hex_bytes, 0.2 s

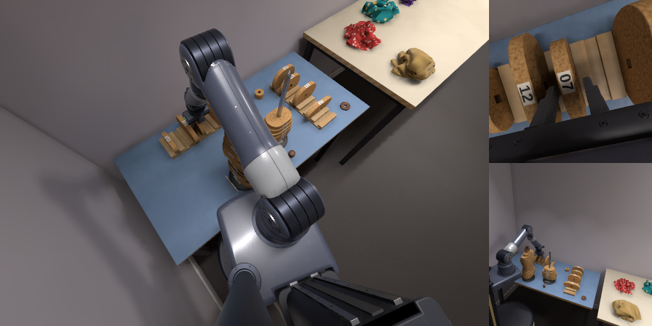R -229 784 589, -21 94 26, 77 0 64, 39. Base. Camera 876, 0 91 42, 100 0 0

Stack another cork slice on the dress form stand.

800800800800800800FFF800800800
